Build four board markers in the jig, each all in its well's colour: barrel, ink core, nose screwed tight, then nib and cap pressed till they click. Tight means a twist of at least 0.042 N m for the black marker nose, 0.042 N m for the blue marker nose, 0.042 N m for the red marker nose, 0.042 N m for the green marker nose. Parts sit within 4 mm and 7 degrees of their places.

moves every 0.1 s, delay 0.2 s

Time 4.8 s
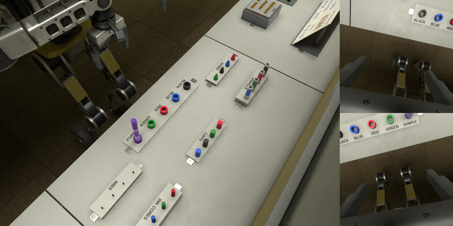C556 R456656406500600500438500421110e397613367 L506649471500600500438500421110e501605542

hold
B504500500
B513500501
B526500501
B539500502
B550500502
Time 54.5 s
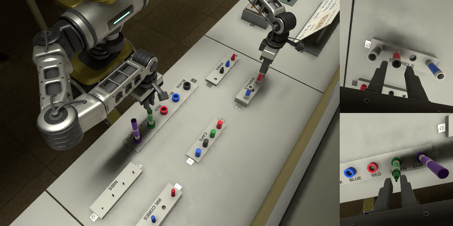C556 R485690381500600500440500420016e442627324 L598698432500600500446500416034e559631492

R526502495e514498505
R536509493e520503507
R542514491
R544517490
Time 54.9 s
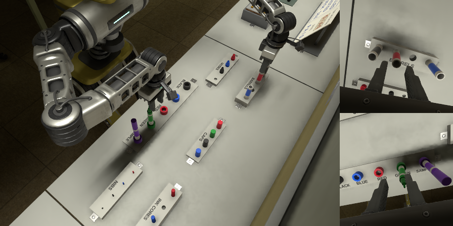C556 R496690379500600500440500420033e448627326 L598698432500600500446500416034e559631492

R544518490
R545519490
R545519490
R544519491500501499500
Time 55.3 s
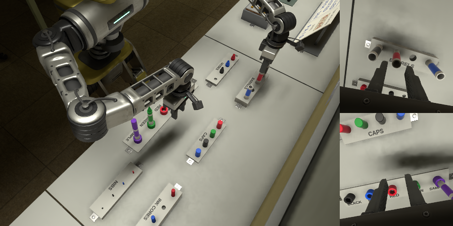C556 R515697375499600500440500420033e459632332 L598698432500600500446500416034e559631492

R544519491
R542519491
R537518492
R530515493
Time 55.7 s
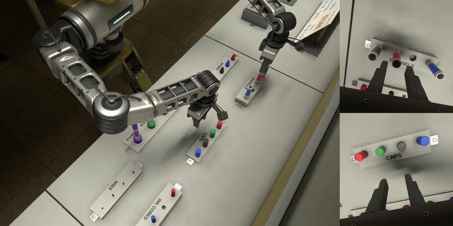C556 R535706371499600500439500420033e471638341 L598698432500600500446500416034e559631492

R520512495
R512509497
R506505499
hold
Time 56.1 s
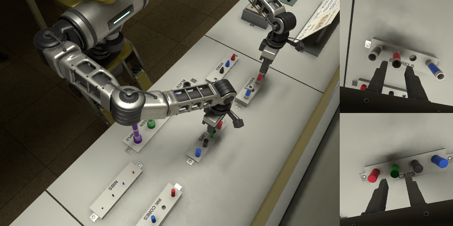C556 R544711369500600500439500420033e477642348 L598698432500600500446500416034e559631492

hold
hold
R499506500
R499512501
R499515500
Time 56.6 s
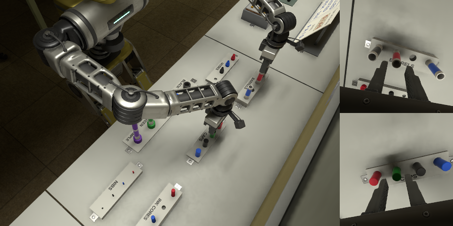C556 R545712369500600500439500420033e477643348 L598698432500600500446500416034e559631492

R500514500
R500513500
R500512500
R500508500
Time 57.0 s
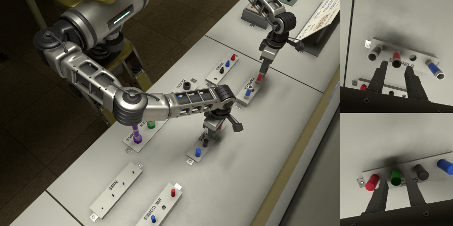C556 R544718370500600500439500420033e477646349 L598698432500600500446500416034e559631492

R500505500
hold
hold
R500500500500500500479
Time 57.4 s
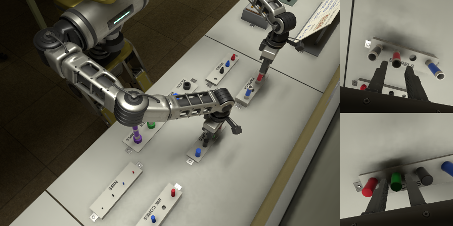C556 R544721369500600500439500420033e477648350 L598698432500600500446500416034e559631492

hold
hold
hold
R500500501500500500493
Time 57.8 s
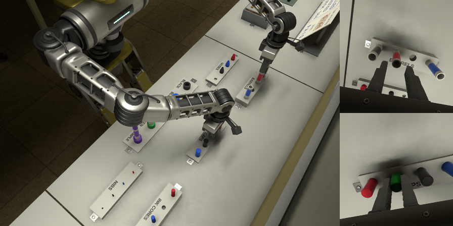C556 R544721370500600500439500420019e477648350 L598698432500600500446500416034e559631492

R500500501500500500504
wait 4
R500492500
R499484500
R492478501
R484474503
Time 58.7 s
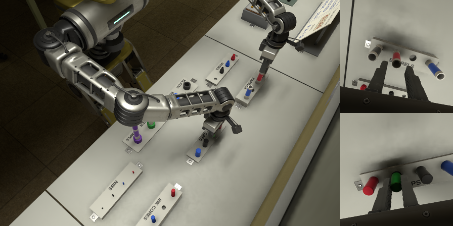C556 R544718370500600500439500420019e477646349 L598698432500600500446500416034e559631492

R474471505 L500500500
R466470507
R462471508
R460473508e476479480 Le500501500
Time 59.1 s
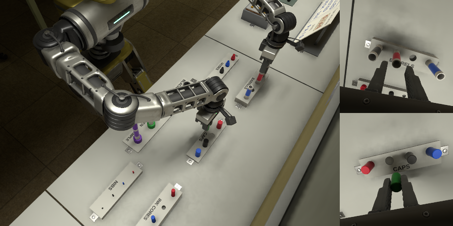C556 R533706372501600500439500420019e470638340 L598698432500600500446500416034e559631492

R458475509
R457476509
R456478509
R455480510
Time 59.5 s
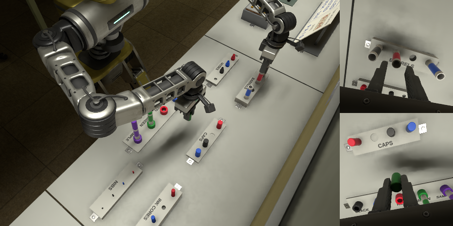C556 R515694375501600500439500420019e458630331 L598698432500600500446500416034e559632492

R455481510
R457483510
R461488508
R467492507
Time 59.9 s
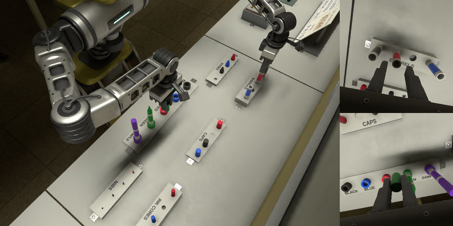C556 R496686379501600500439500420019e447625326 L598698432500600500446500416034e559632492

R477497505
R486501503500499501500
hold
R498501500
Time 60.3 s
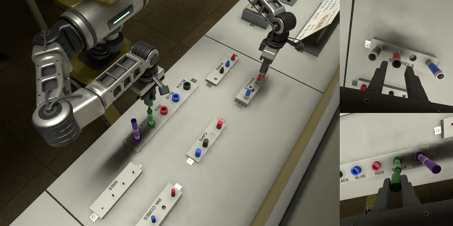C556 R485684381500600500440500420019e441625324 L598698432500600500446500416034e559632492

hold
hold
R501505500 L500506500
R501510501e502502500 L500511500
R501515501e502503500 L500515500
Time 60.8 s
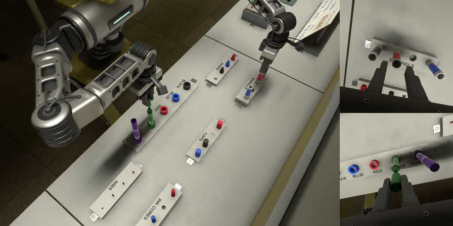C556 R484684381500600500440500420019e441625324 L598698432500600500446500416034e559632492

R500517500e501508499 L499516500
R500516500e502511499 L499514500
R500514500e502508500 L500511499
R500511500e501505500 L500508500
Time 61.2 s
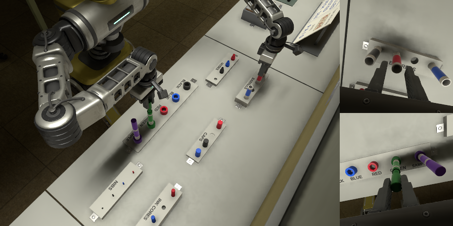C556 R485691381500600500440500420019e442628324 L598705432500600500446500416034e559634491

R500509500e501504500 L500505500500500500482
R500507500
R500509500
R499510500
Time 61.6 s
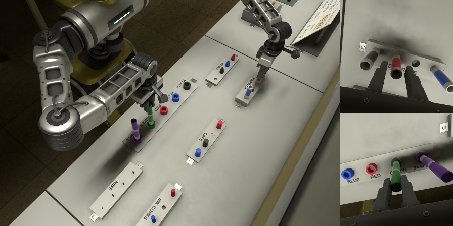C556 R485695381500600500440500420019e443630324 L598708432500600500446500416020e559635490

hold
hold
hold
hold
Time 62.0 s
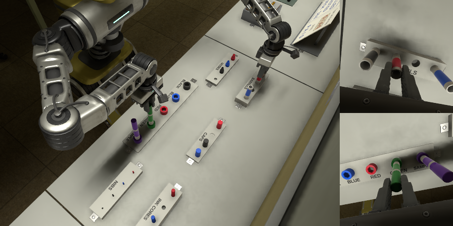C556 R485695381500600500440500420019e443630324 L598708432500600500446500416019e559636490

hold
hold
L501501499
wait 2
R499505499
R499501499501500500515
R500500500
hold
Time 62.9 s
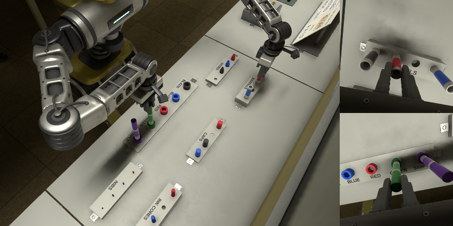C556 R485695381500600500440500420021e442630324 L598708432500600500446500416019e559636490

hold
R500499500 L500500500
R500495500 L500496500
R500490500 L500489500
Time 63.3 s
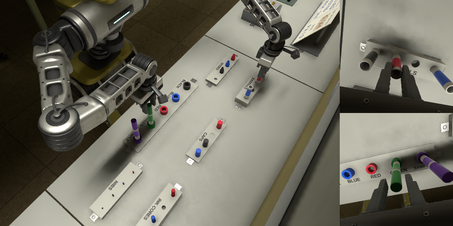C556 R485695381500600500440501420034e442630324 L598708432500600500446500416019e559636490

R500484500 L500481500
R500480498 L499477499
R502484490 L491481497
R505491480500501501491 L481487494
